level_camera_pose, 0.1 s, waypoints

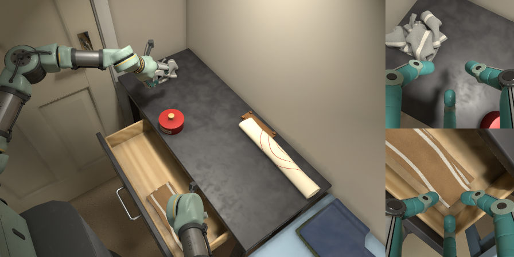R 0 883 299, 3 98 21, 76 11 -64, 36, tips 0 -26 147, 22 13 147, -22 13 147. L -124 770 852, 37 75 55, 92 -39 -8, 49, tips 0 32 147, 28 -17 147, -28 -16 147. Base. Camera 1732, 1 80 60, 100 -2 0
R500721325503598521576511436036t500500500i500500500m500500500 L469693463537575555592461492049t500500500i500500500m500500500 B500500500

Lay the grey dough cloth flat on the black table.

R500721325503598521576512435035t500501500i500499500 L469692473539571558591463485049
